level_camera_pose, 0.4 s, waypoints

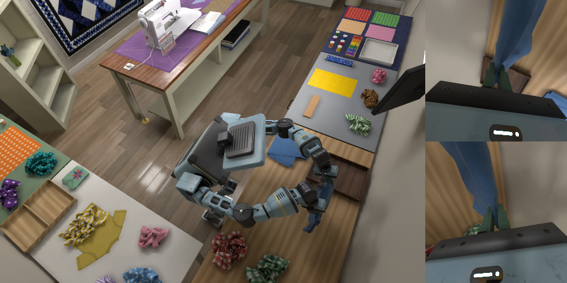R 442 1245 382, 44 86 -24, 74 -50 -44, 9. L 548 1248 557, 44 87 -25, -74 50 45, 8. Base. Camera 1576, -6 82 56, 100 8 0
R611811346544586476574450456009 L637812389544587475426550545008 B500500500

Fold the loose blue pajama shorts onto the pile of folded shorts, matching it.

R610811346544586476574450456005 L637812389544586475426550545004 B489537499
